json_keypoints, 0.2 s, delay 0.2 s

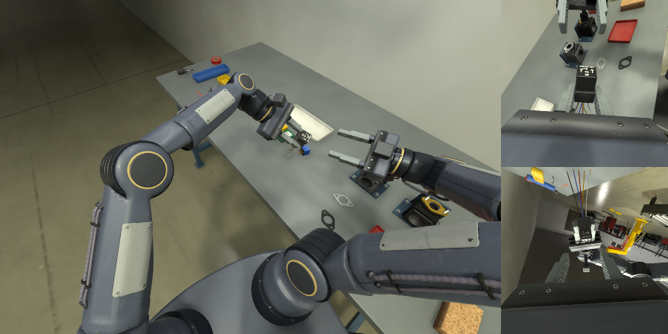R 263 -401 240, 84 54 -9, -53 76 -39, 54. L 358 -356 193, -51 -62 -60, -45 79 -42, 32. Camera 38 -35 627, 54 -27 -80, -45 -89 0
{"right": {"points": [162.2, -465.7, 251.4, 282.3, -429.3, 254.7, 243.4, -373.3, 226.2]}, "left": {"points": [419.8, -282.1, 264.8, 346.6, -335.7, 182.0, 370.1, -376.3, 203.7]}}

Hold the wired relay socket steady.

{"right": {"points": [153.2, -472.8, 251.8, 273.2, -436.1, 254.9, 234.1, -380.1, 226.6]}, "left": {"points": [437.2, -289.1, 250.7, 382.6, -339.5, 155.9, 387.0, -356.9, 164.8]}}
